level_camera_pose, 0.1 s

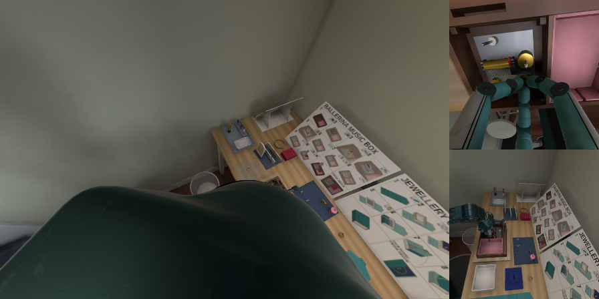R 225 777 135, 0 100 0, -19 0 -98, 6, tips 0 -10 152, 11 7 154, -9 5 152. Base. Camera 1607, 0 88 48, 100 0 0
R556694284500600500481500402006t500500500i500500500m500500500 B500500500

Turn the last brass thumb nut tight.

R557695284500600500514500401005t500500501i498499498
